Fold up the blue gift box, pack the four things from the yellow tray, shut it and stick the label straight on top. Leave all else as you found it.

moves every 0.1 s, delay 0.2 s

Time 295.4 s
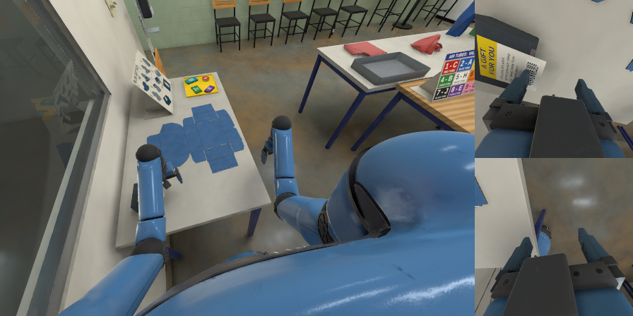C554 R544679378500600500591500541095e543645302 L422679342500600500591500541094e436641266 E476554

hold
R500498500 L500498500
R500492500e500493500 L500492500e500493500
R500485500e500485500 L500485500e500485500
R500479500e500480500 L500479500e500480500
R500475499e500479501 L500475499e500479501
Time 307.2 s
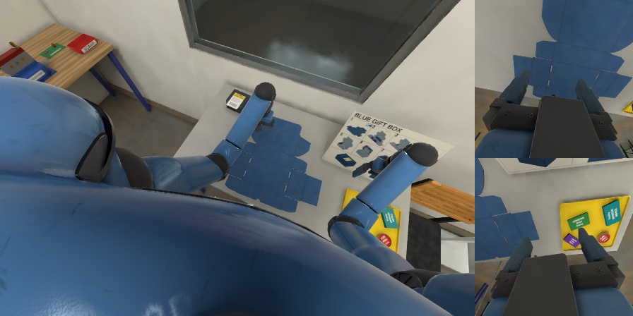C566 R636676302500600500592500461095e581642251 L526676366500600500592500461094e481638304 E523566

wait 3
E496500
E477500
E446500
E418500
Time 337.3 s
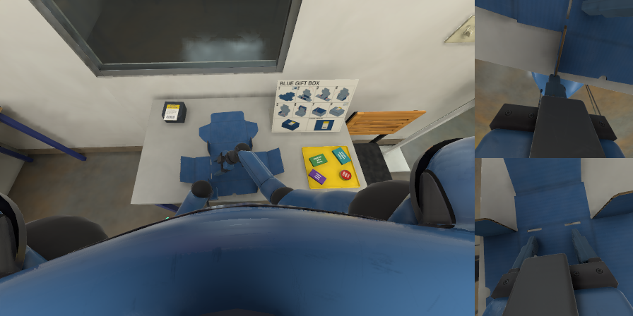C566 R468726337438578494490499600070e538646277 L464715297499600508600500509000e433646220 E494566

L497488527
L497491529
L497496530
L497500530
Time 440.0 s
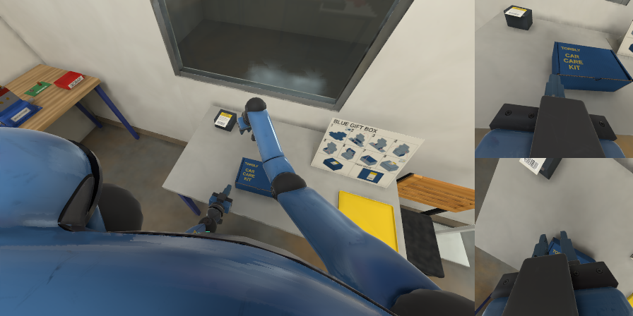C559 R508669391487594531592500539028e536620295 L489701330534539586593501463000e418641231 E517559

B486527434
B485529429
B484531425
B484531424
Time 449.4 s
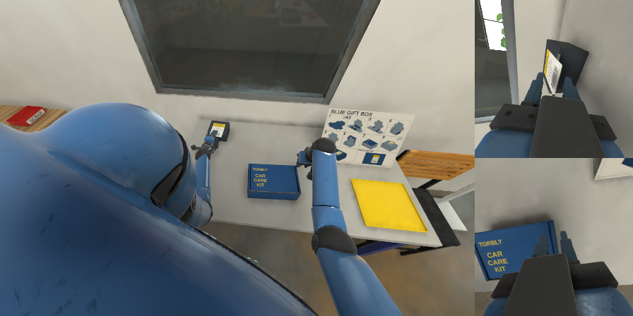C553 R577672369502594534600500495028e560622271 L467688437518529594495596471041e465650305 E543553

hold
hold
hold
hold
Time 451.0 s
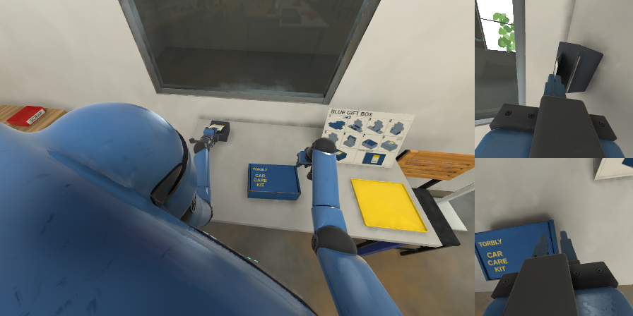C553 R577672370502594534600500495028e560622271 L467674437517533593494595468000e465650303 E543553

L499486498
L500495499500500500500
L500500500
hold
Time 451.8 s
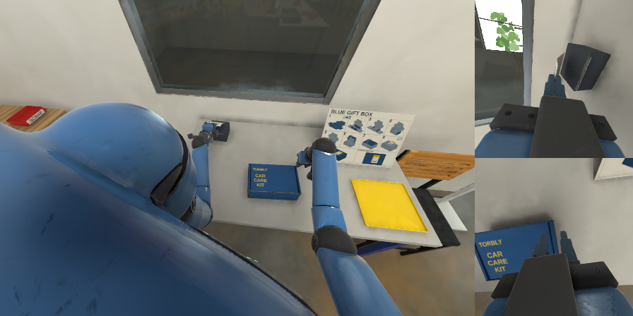C553 R577672369502594534600500495028e560622271 L471667433516533593494594467000e466651300 E543553

L536492469
L537494468
L537496468499500500500
L537497468498501500500
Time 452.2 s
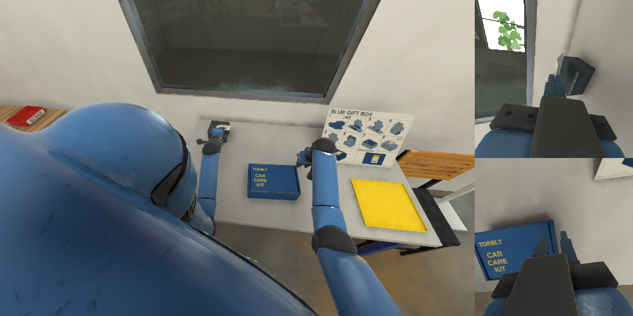C553 R577672370502594534600500495028e560622271 L484664422515533593494595468000e468653288 E543553

L537497467497501500500
L537498466497500500500
L537499466497500500500
L537501466497500501500
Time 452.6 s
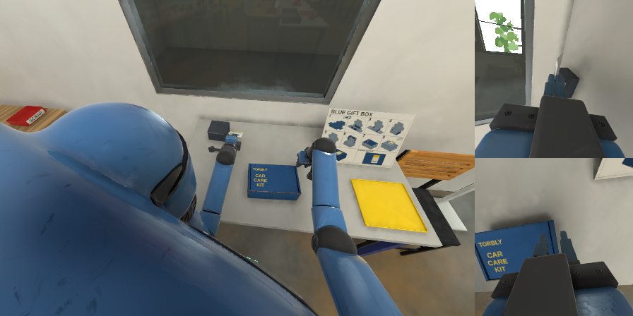C553 R577672369502594534600500495028e560622271 L500663407515536592494593464000e468654277 E543553

L536501467497500501500
L536501467498500500500
L536503466498499500500
L535504466499499500500
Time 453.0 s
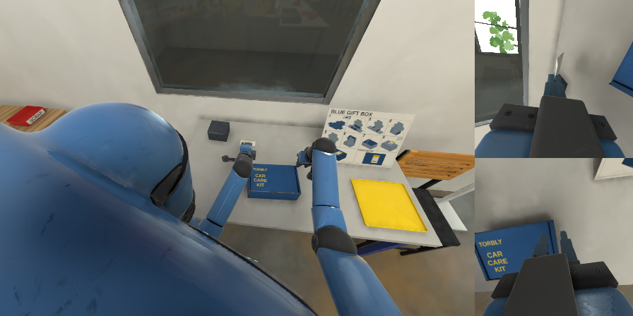C553 R577672369502594534600500495028e560622271 L516663392514540591493592461000e465654273 E543553

L535504466500499500500
L535505466501498500500
L535506466502498500500
L535507467503498500500
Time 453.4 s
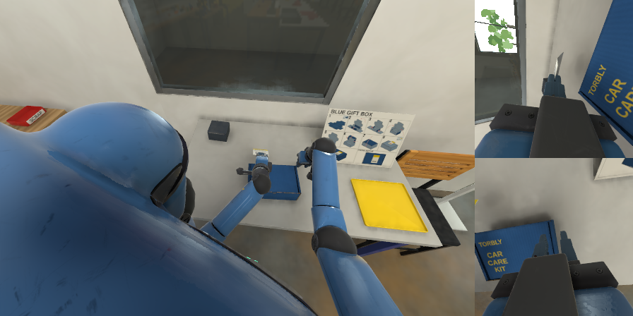C553 R577672369502594534600500495028e560622271 L531665376511540591494592461000e463654273 E543553

L533508468503497500500
L526508474502497499500
L520506481501498499500
L514505486501498500500
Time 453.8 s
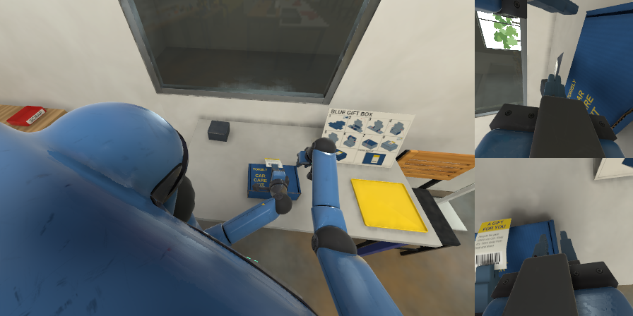C553 R577672369502594534600500495028e560622271 L545668362508535593497594465000e467654277 E543553

L510504490
L505503495
hold
hold
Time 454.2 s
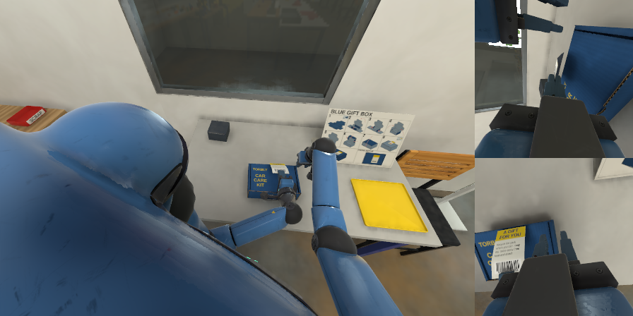C553 R577672369502594534600500495028e560622271 L550669358506534594497594466000e470654278 E543553

hold
L500504495
L500509490500501499500
L500511489
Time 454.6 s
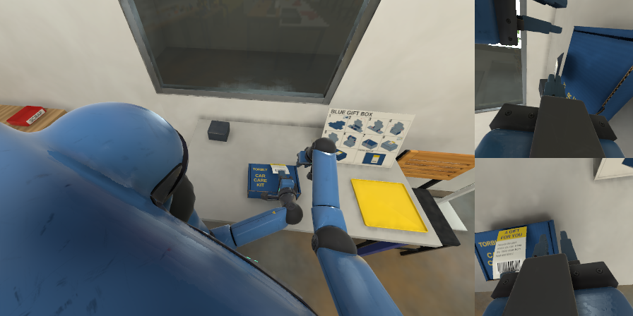C553 R577672369502594534600500495028e560622271 L550670357506534594497594466000e470654278 E543553

L499512490500501500500
L499513492501501500500
R498500500 L499514493502500500500
R486501501 L500513494502500500500
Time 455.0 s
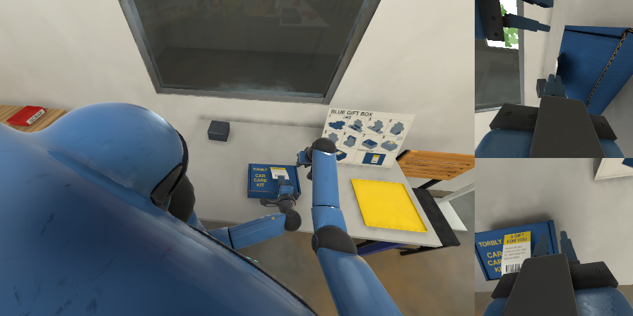C553 R577672369502594534600500495028e560622271 L549676353508533594498594467000e467654277 E543553

R473503501 L500513495502500500500
R465504501 L499514496502500500500
R462504502500501500500 L499513497502500500500
R462504502 L500508498
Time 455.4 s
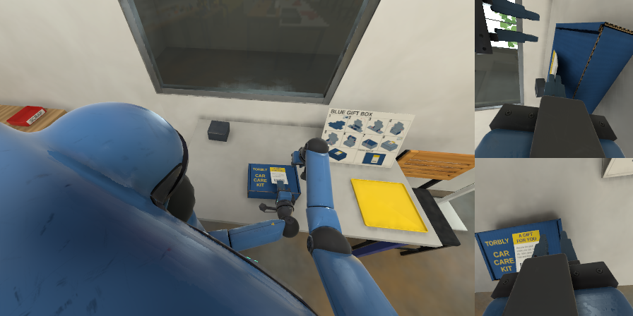C553 R567673370502594534600500495028e555623271 L549682350507530595498595470000e467654277 E543553

R465507502
R475514501
R485520501
R493522500
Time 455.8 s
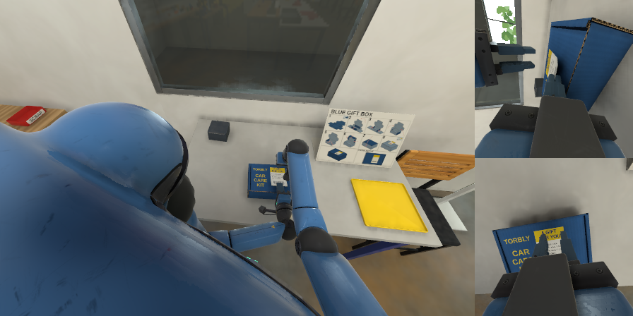C553 R552677371502594534600500494028e548624271 L549684350507529595498596471000e468654277 E543553

R499520500
R501516500
R501510500 L500499500500500500514
R500509499 L500499500
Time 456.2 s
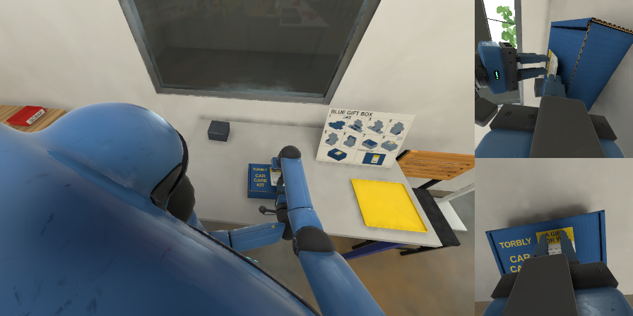C553 R550685371502594534600500494028e548623272 L549684350507529595498596471000e468654277 E543553

L500498499
L500497499
L500496499
hold
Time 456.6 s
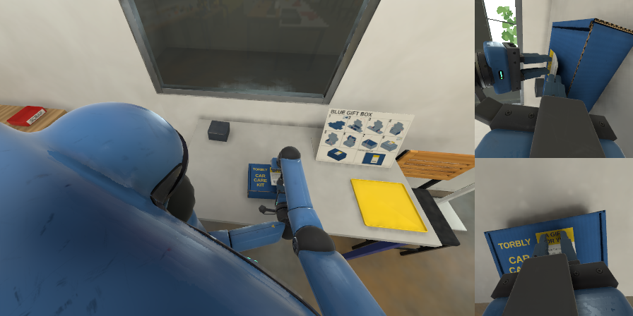C553 R550686372502594535600500494028e548623272 L549683350507529595498596471014e468654278 E543553

hold
L500500496
L500499491
L500499489
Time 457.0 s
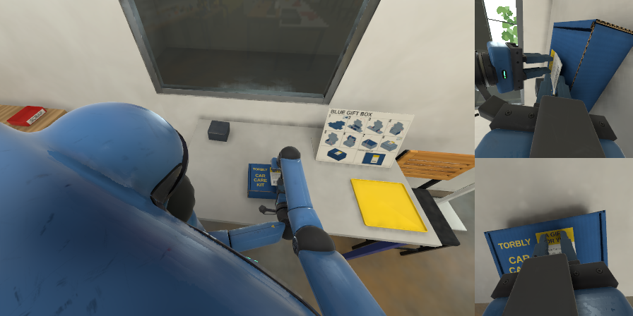C553 R550685372502594535600500494028e548623272 L549682349507529595498596471014e467654278 E543553

L499500489
L499500488
L500499489
L500500494
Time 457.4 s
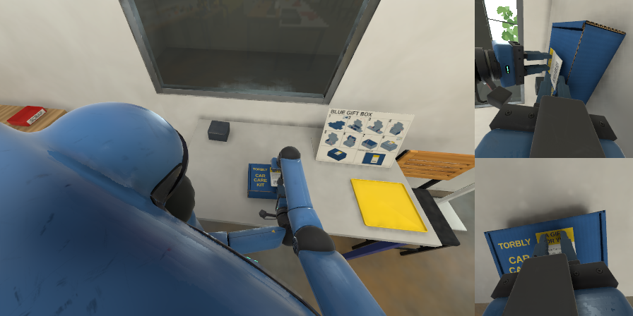C553 R550685372502594535600500494028e548623272 L549682343507529595498596471014e466654278 E543553

hold
hold
hold
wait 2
L501500502
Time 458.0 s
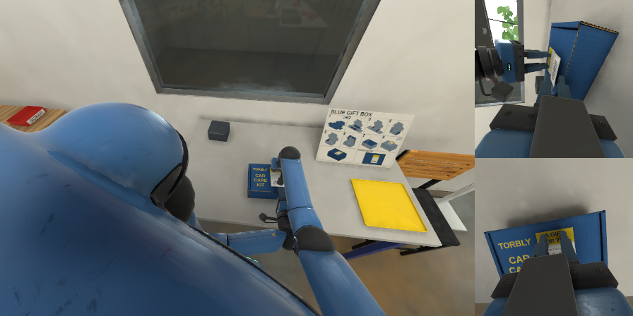C553 R550685372502594535600500494028e548623272 L549681342507529595498596471014e466654278 E543553

hold
L501501502
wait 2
R500499495495500501500 L492498489500500500512
R500491489491500501500 L483496478500500500529
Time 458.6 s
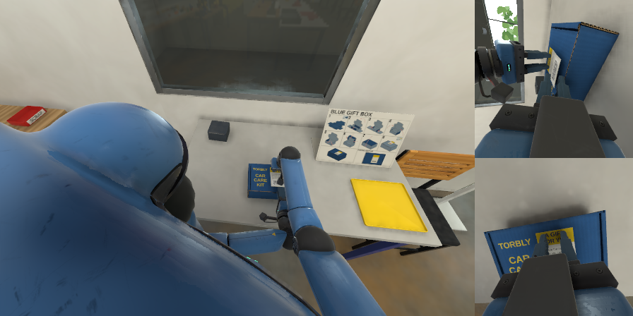C553 R550685372502594535600500494028e548623272 L549682342507529595498596471014e466654278 E543553

R499488482493500500500 L475495479
R498494476 L470494484500500500540
R498505479 L468495490
R499511487 L468495495500500500529
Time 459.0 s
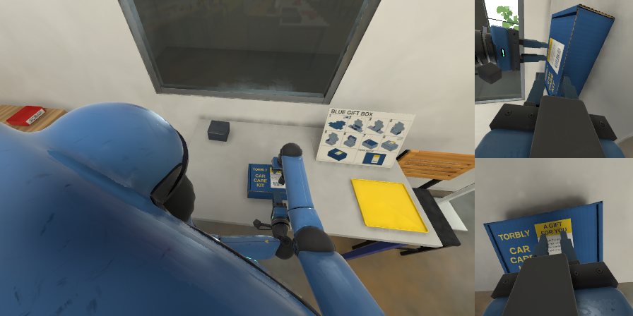C553 R550683364502597526600500494028e547626268 L539679333508530595498595470050e455653277 E543553

R500513495 L468496498
R501512499 L468497498500500500519
R500508500 L470497498
L473497499
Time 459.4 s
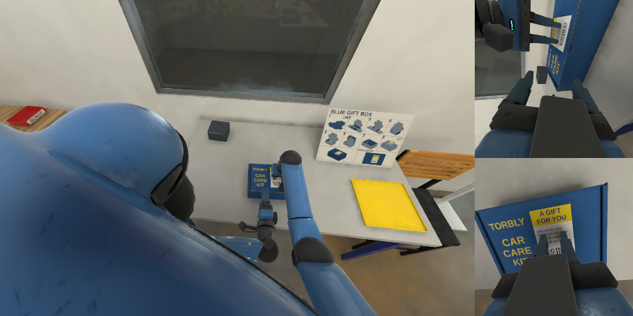C553 R550686361502596526600500494028e547629266 L523677331508530595498595470094e441650279 E543553

L484498500
hold
hold
hold
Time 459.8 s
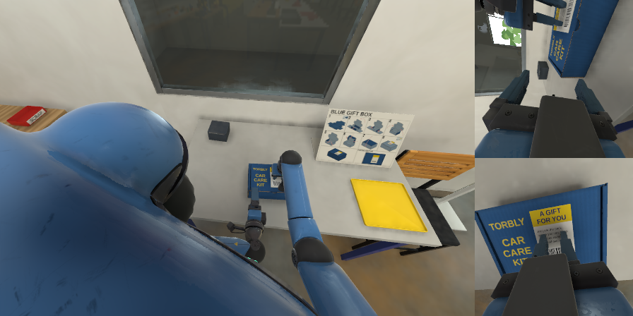C553 R550686361502597526600500494028e548629266 L517677331508530595498595470094e434647280 E543553

hold
R500498496
R500490492
R500487484
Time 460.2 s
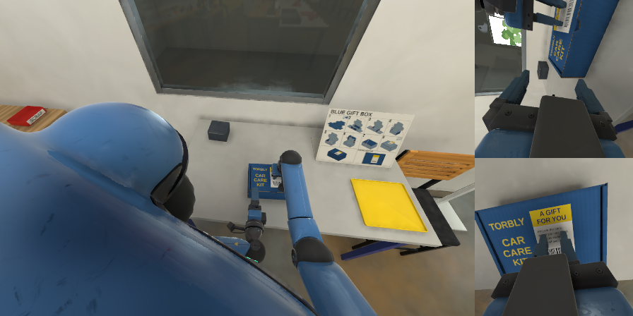C553 R550686360502597526600500494028e547630265 L517677331508530595498595470094e434647280 E543553

R499494476
R498504480
R499512489
R500514497
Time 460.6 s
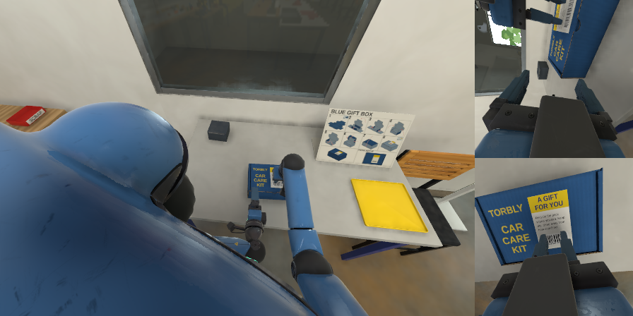C553 R549684352502597526600500494028e547636258 L517677331508530595498595470094e434647280 E543553

R500512500
R500508500
hold
hold
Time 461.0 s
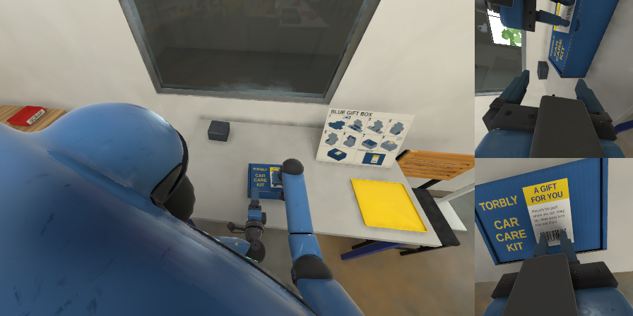C553 R549687352502596526600500494028e547637257 L517677331508530595498596471094e434647280 E543553

hold
R501491500
R504475499500500500515
R518467495
R532471489500500500534
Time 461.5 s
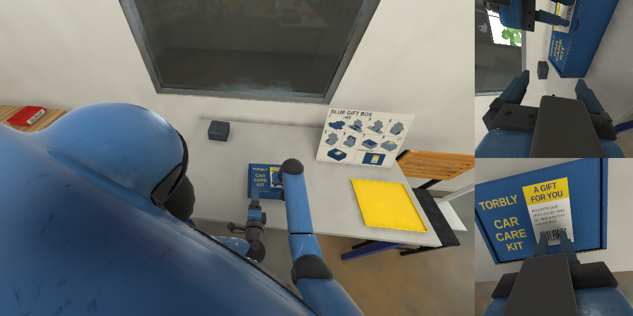C553 R549683351502597526600500494028e547637257 L517677331508530595498595470094e434647279 E543553

R541477486
R545482485500500500540
R547485484499500500540
R545486485499500500540
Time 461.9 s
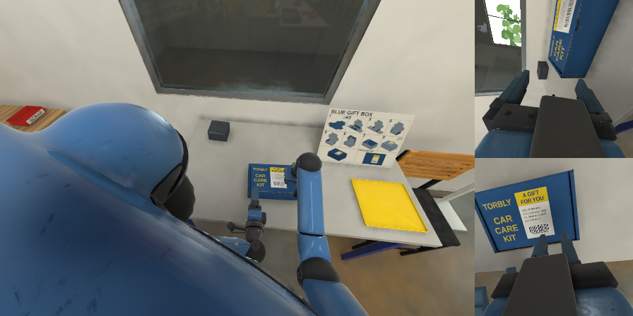C553 R564671346502596526600500494044e554638255 L517677331508530595498595470094e434647279 E543553

R540487487500500500529
R533490489
R519494494
R505498498
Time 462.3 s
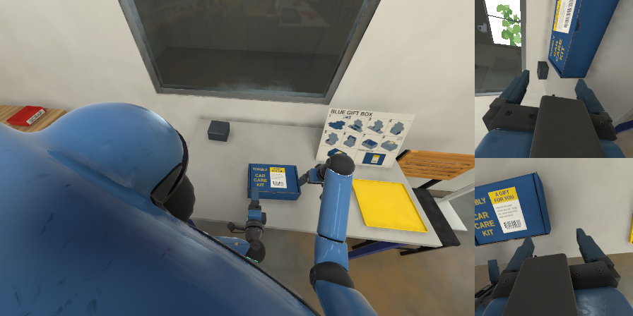C553 R583666340501597526600500494095e561638253 L517677331508530595498595470094e433647279 E543553

hold
hold
R500500500
L500500500
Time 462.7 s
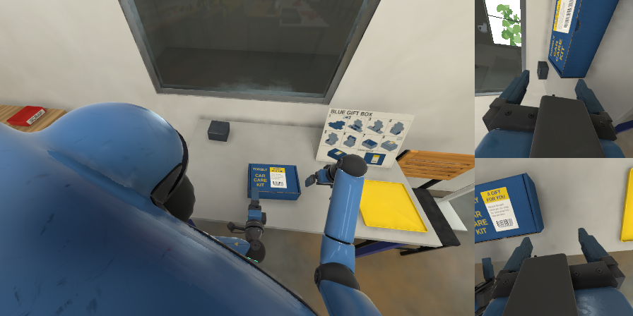C553 R586665339502597526600500494095e562638253 L517677331508530595498595470094e434647279 E543553

hold
hold
hold
hold
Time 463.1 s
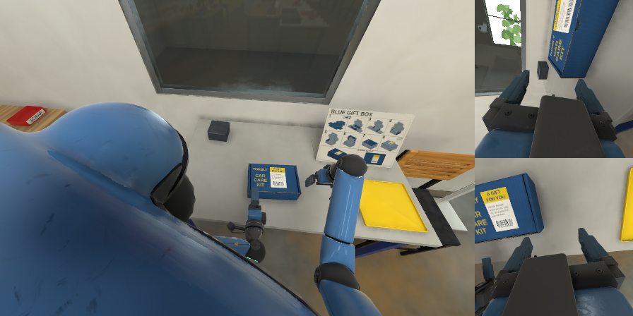C553 R586665339502597526600500494095e562638253 L517677331508530595498595470094e433647279 E543553

hold
hold
hold
hold
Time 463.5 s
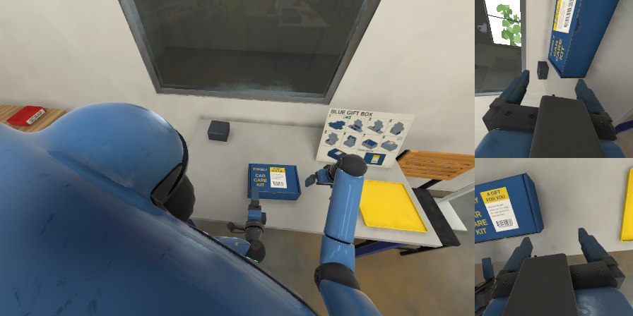C553 R586665339502597526600500494095e562638253 L517677331508530595498595470094e433647279 E543553

hold
hold
hold
hold
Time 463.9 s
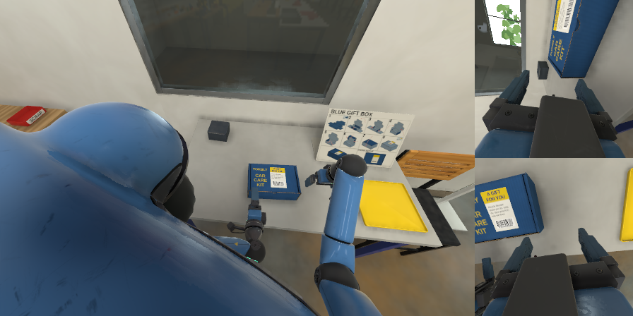C553 R586665339502597526600500494095e562638253 L517677331508530595498595470094e433647279 E543553

done
